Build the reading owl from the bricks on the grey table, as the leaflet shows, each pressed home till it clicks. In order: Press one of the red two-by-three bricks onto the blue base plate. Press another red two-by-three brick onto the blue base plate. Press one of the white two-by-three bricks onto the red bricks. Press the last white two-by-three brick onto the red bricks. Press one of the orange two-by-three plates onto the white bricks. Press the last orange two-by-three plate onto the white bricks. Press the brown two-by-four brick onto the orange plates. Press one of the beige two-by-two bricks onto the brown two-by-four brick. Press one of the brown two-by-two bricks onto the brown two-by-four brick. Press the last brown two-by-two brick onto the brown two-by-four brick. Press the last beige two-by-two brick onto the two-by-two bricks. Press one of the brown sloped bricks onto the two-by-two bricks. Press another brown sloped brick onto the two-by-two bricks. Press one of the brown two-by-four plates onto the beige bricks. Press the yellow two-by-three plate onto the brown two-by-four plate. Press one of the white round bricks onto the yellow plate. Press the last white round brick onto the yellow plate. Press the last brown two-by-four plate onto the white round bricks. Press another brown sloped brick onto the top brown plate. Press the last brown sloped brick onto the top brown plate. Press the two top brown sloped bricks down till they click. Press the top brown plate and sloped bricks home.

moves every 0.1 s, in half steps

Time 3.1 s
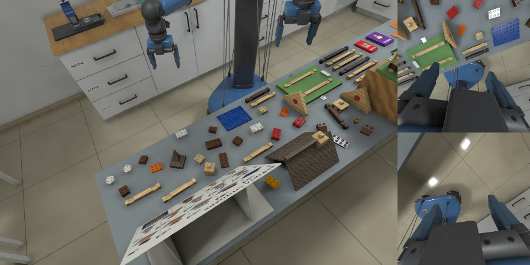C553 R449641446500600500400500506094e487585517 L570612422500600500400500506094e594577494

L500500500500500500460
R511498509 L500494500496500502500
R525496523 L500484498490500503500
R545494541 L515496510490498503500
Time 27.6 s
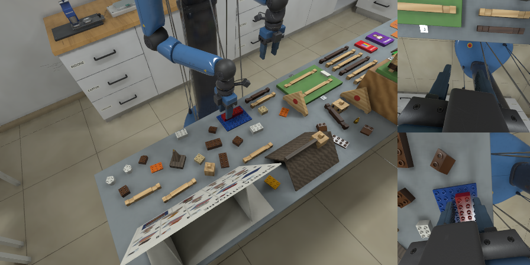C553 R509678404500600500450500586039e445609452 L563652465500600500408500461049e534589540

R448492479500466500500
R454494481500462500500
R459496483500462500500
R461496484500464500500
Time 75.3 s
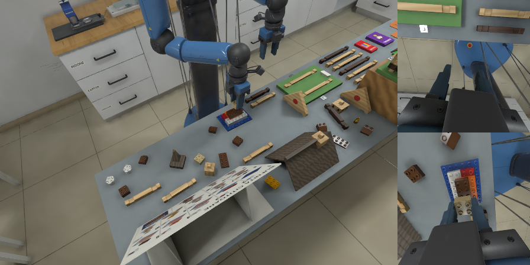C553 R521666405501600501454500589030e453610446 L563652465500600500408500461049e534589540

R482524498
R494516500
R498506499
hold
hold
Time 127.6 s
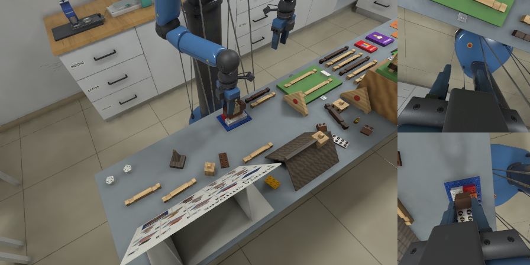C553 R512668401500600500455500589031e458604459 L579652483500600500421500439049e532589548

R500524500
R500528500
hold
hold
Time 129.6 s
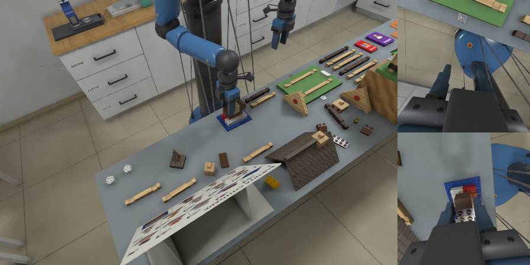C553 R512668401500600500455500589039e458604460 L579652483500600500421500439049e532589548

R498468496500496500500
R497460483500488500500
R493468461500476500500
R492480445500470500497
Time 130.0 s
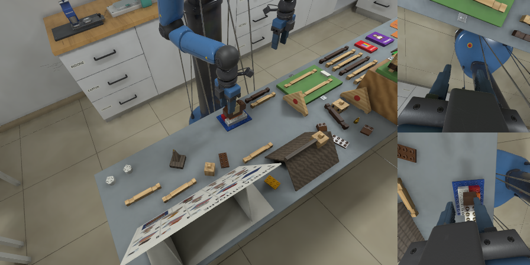C553 R511660395501600500443501582039e461605459 L579652483500600500421500439049e532589548

R491494443500466500500
R492506445500464500500
R491510450500464503500
R492512455499464502500
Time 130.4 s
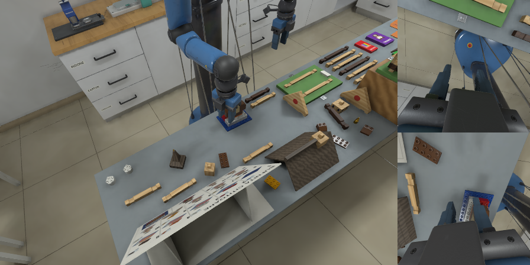C553 R509661383500600500423500564036e470608454 L579652483500600500421500439049e532589548

R494512457500464500500
R493512458500464500500
R493514458500464500500
R493516458499464502500
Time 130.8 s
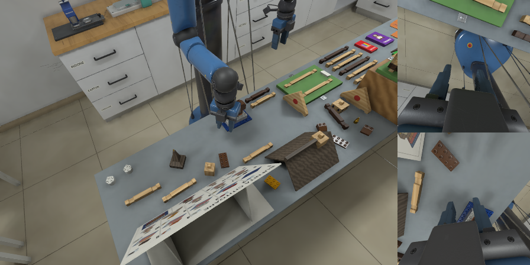C553 R508665374500600501409500540036e475609448 L579652483500600500421500439049e532589548

R494516457497464500500
R494516457498464499500
R492516455500464500500
R492518453500464500500
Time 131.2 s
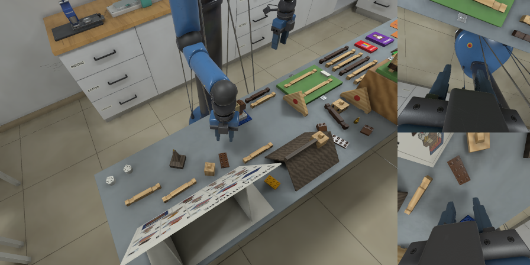C553 R506669364500600500401500513036e479610440 L579652483500600500421500439049e532589548

R491520450500464500500
R492524448499468502500
R493530451499474502500
R494532464500482500500
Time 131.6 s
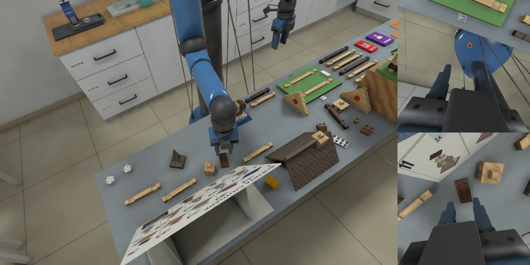C553 R504675353500600500400500491036e482610431 L579652483500600500421500439049e532589548

R497530481
R499522494
hold
hold
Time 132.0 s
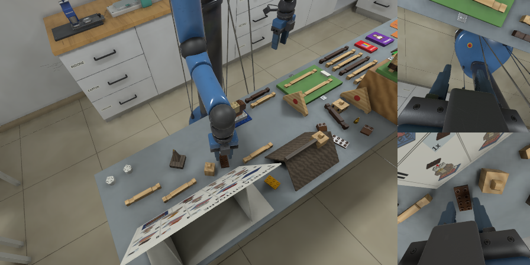C553 R504678352500600500401500489036e483610428 L579652483500600500421500439049e532589548

hold
hold
R502512501500498500493
R502522504
R502526504
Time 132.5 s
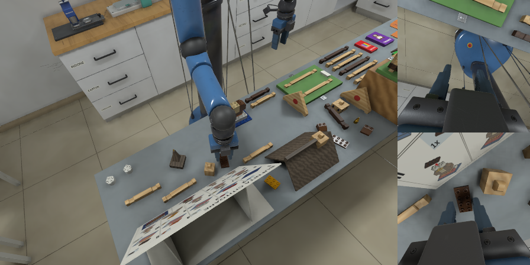C553 R504680352500600500401500489036e483610428 L579652483500600500421500439049e532589548

R502528501
R500520500
R500510500
hold
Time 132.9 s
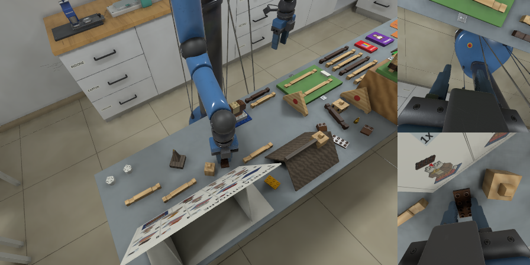C553 R504685352500600500401500489029e483610427 L579652483500600500421500439049e532589548

hold
R500500500500500500470
hold
hold
hold
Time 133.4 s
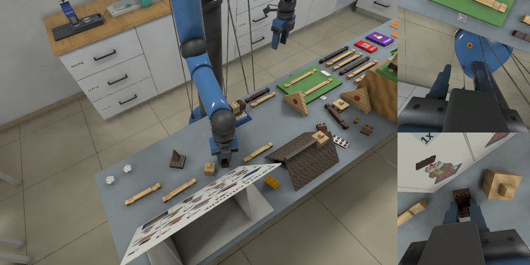C553 R504685352500600500401500489025e483610427 L579652483500600500421500439049e532589548

R500498500
R499480502500502500500
R499458504500508500500
R504440515500518500500
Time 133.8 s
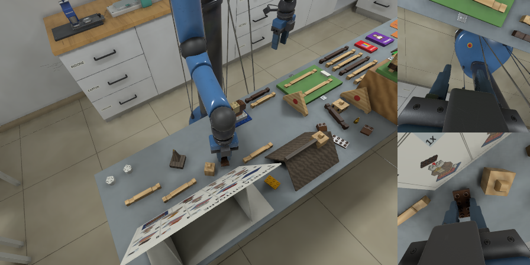C553 R504681352500600500400500491025e483610429 L579652483500600500421500439049e532589548

R509432526500528500500
R510438534500534500500
R512450542500536500500
R512462545500536500500
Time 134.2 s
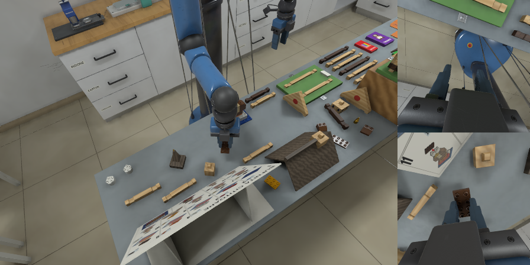C553 R506669358500600499401500512025e481610436 L579652483500600500421500439049e532589548

R513470548503536500500
R513476548503536500500
R513480548500536500500
R514484549500536500500
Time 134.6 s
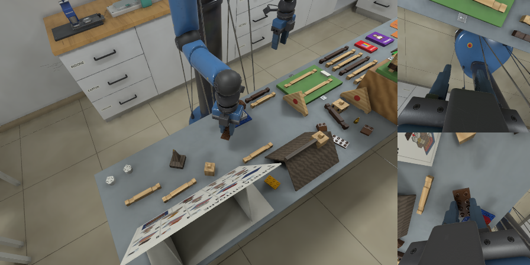C553 R509662370500600500409500542025e477610443 L579652483500600500421500439049e532589548

R513486551500536500500
R513488551501536498500
R515490552501534498500
R517490553500534500500
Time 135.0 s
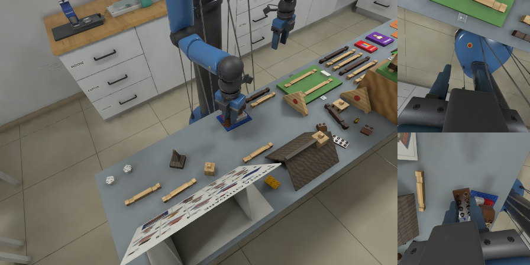C553 R512659380500600500422500563025e472609450 L579652483500600500421500439049e532589548

R515490555500536500500
R516490560501536498500
R519492564501534498500
R519494564500530500500
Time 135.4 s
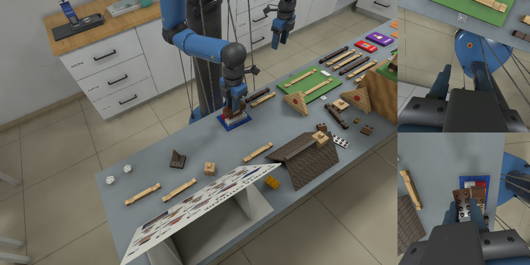C553 R516657395500600500444500583025e463607454 L579652483500600500421500439049e532589548

R516500557500524500500
R511510540501514498500
R505518521503506500500
R501514508
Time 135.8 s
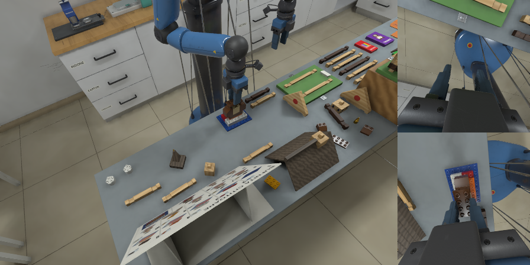C553 R519659404500600500454500589025e457605454 L579652483500600500421500439049e532589548

hold
hold
R500500500
R500502500
R502506501
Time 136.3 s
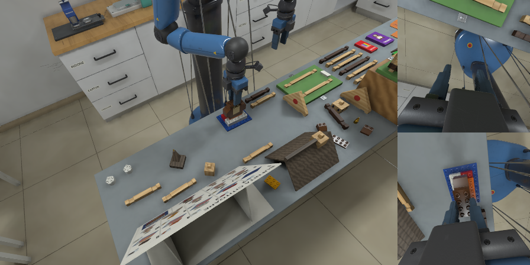C553 R519659405500600500455500589025e457605454 L579652483500600500421500439049e532589548

R503510502498500499500
R502510501
R500508500
R500506500
